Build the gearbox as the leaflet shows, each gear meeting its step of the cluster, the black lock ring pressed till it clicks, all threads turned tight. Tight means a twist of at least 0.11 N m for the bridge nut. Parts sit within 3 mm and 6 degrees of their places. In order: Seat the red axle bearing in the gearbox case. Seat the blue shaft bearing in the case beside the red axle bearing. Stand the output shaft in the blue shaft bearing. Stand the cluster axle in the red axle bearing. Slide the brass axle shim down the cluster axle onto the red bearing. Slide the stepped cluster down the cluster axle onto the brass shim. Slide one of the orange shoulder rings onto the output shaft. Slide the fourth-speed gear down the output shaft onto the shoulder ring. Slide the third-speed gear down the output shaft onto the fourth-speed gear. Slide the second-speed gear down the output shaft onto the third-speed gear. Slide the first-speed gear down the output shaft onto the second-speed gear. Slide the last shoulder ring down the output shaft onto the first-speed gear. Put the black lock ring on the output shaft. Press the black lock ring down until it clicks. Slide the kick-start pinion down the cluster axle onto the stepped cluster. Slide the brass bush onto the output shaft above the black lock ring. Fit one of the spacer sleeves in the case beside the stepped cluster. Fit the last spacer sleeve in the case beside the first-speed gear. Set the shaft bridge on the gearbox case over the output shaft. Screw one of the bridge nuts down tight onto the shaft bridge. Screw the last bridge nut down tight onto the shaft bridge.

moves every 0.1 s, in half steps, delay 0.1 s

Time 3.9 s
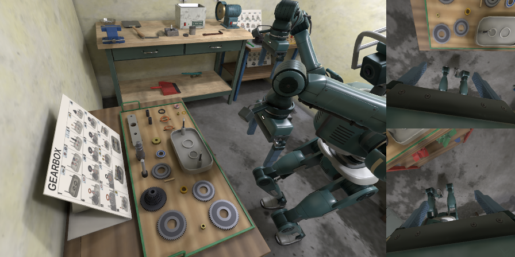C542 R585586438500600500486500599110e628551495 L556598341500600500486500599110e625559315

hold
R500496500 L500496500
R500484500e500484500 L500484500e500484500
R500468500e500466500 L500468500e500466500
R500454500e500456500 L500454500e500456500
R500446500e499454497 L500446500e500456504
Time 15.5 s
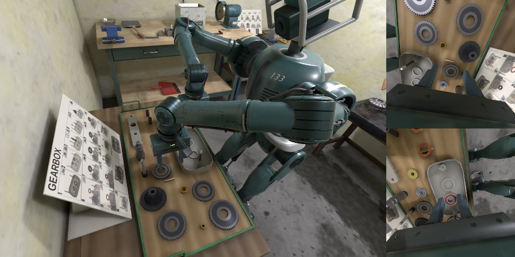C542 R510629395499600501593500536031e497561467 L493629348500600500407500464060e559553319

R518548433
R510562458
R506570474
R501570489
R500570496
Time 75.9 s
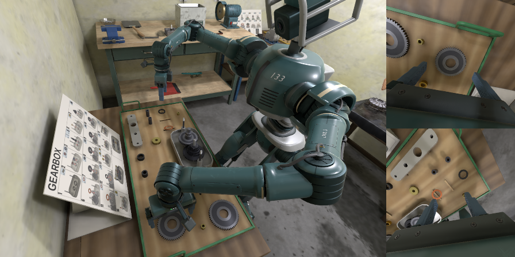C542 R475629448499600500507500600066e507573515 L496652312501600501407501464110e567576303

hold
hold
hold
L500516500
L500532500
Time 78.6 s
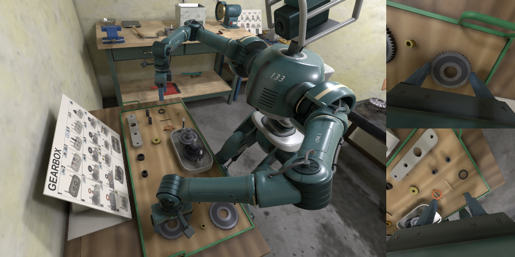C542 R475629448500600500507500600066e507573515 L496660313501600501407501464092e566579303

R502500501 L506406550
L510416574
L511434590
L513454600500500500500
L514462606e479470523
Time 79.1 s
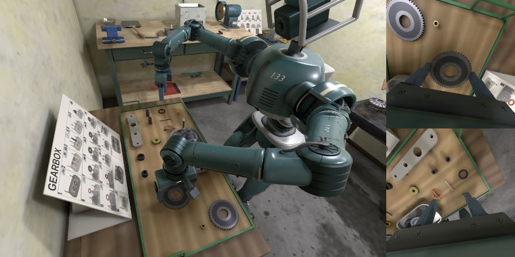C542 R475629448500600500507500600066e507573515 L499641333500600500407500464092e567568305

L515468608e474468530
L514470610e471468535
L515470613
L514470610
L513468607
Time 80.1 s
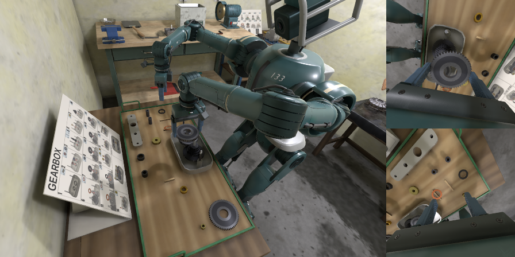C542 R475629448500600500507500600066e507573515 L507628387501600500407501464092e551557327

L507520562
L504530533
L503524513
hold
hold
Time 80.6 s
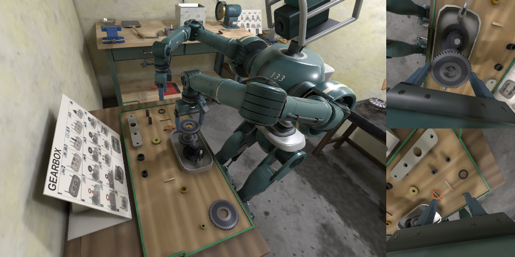C542 R475629448500600500507500600066e507573515 L508634399501600500407501464092e545558337

hold
L498514499
L498532499
L500542500
L502538501
L502528501
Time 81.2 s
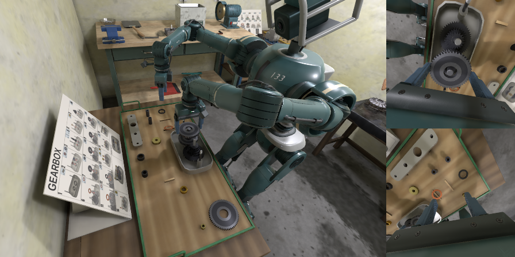C542 R475629448500600500507500600066e507573515 L508639399501600500407501464092e543561337

L500518500
hold
L500500500
hold
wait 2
L500506500
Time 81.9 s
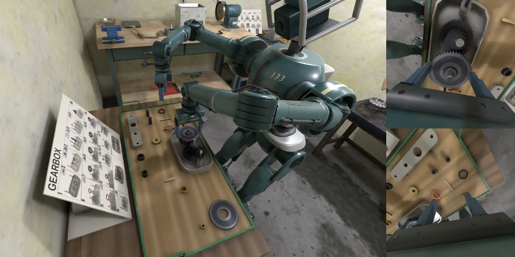C542 R475629448500600500507500600066e507573515 L508644399501600500407501464092e542564338

L500516500
L500520500
L500516500
L500508500
hold
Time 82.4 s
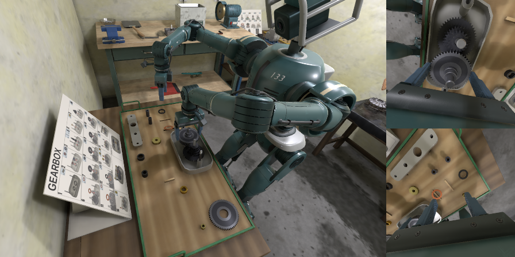C542 R475629448500600500507500600066e507573515 L508648399501600500407501464092e542566338

hold
L500500500499500502510
hold
L500500500500500500500
hold
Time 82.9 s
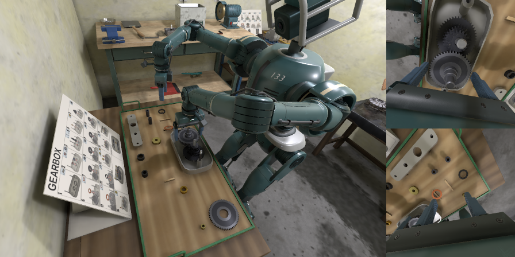C542 R475629448499600500507500600066e507573515 L508649399500600500407500464102e542566338

L501498498
L504484491
L509468478500500500508
L521468450
L532478422e546474431
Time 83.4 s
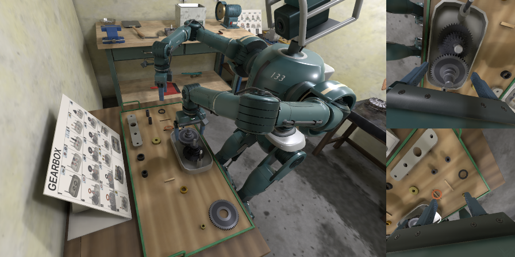C542 R475629448500600500507500600066e507573515 L510644394500600500407500464110e545563333

L538494405e555480422
L540506406
L540514406
L541516404
L539516403
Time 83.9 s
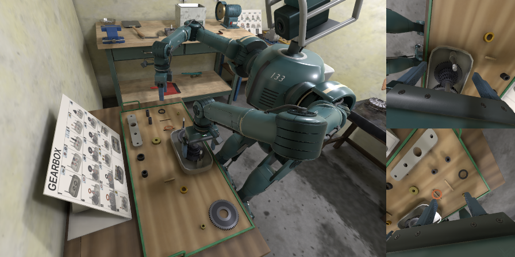C542 R475629448500600500507500600066e507573515 L521645369500600500407500464110e561561312

L538516405
L540518406e574510445
L540518406e579510450
L538516405e586530449
L538516405e595544449
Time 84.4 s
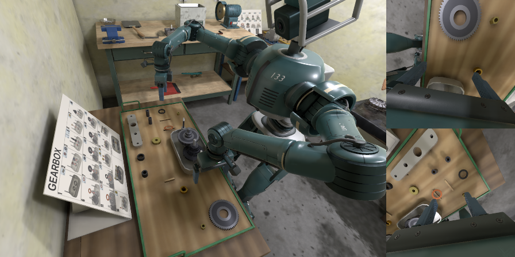C542 R475629448500600500507500600066e507573515 L530649346500600500407500464110e578564299

L538516405e594544460
L539516408e591542470
L532514427
L523510445
L512504472
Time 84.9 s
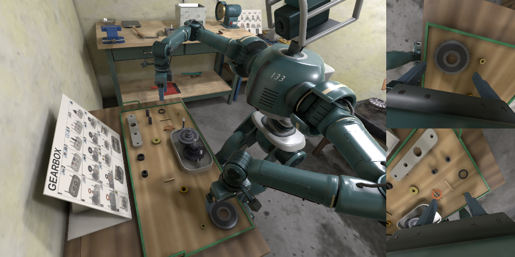C542 R475629448499600500507500600066e507573515 L540653323500600501407500464110e603575289

L504502491
L500500500
hold
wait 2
L500514500
L500530500
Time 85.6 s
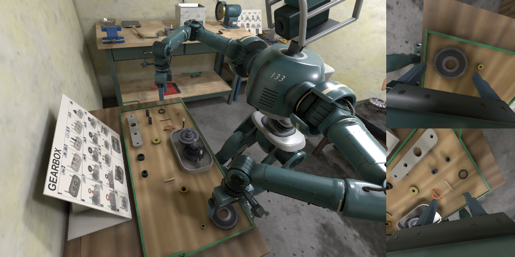C542 R475629448499600500507500600066e507573515 L541653322500600500407500464110e604575289

L500540500
L500540500
L500534500e494518499
L500526500e496520500
L500514500
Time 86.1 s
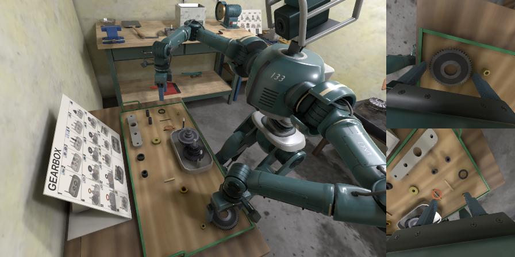C542 R475629448499600500507500600066e507573515 L541663322501600501407501464110e602580289

hold
L500500500500500500460
L500500500500500500460
L500500500500500500460
L500500500500500500490
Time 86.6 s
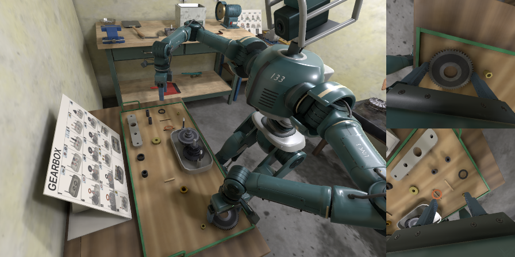C542 R475629448499600500507500600066e507573515 L540664322500600500407501464101e602580289

L500500500500500500490
L500500500500500500490
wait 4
L500478500
L499454502
L495424506
L492402516
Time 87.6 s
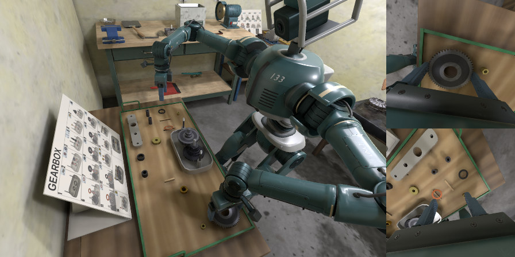C542 R475629448500600500507500600066e507573515 L541658322501600501407501464101e603579289

L485400535
L478410554
L471430571e444458514
L465446583e427458521
L461464592e416460530
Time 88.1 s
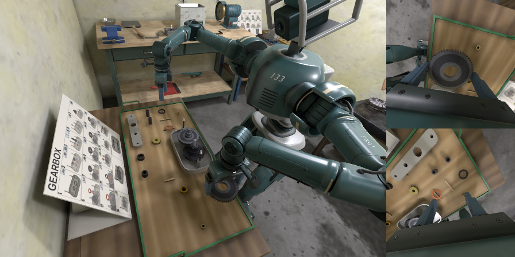C542 R475629448500600500507500600066e507573515 L535636334501600500407501464101e598571291

L459476596
L459480596
L461480597
L462482595
L460480598e421478563
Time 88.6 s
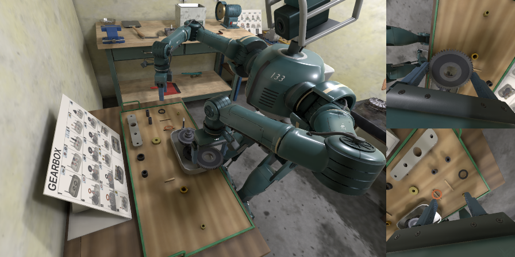C542 R475629448500600500507500600066e507573515 L525631359501600500407501464101e574563301

L461480597e424480572
L460480594e432482573
L459486596e436490575
L461490597e440496580
L466500586e450502573
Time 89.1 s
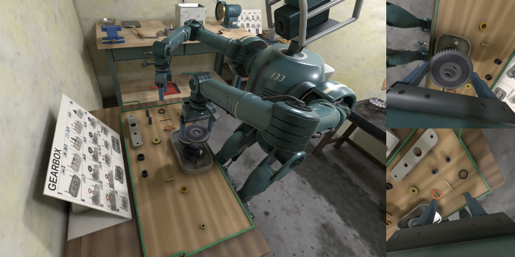C542 R475629448499600500507500600066e507573515 L514627385501600500407501464101e554559320

L470512572e459508564
L479526547e470514546
L487532525
L496522507
hold
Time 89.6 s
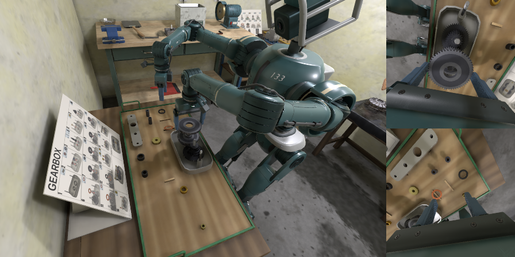C542 R475629448500600500507500600066e507573515 L508633399501600500407501464101e544562335

hold
hold
L500514500
L500534500
L500544500
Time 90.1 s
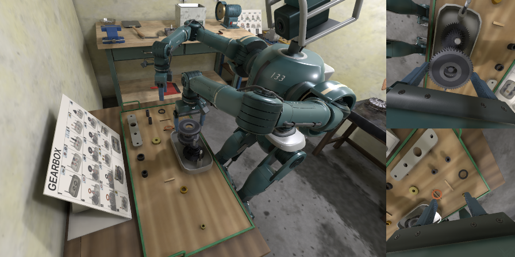C542 R475629448499600500507500600066e507573515 L508636399501600500407501464101e544563335

L500538500
L500528500
L500516500
L500506500
hold
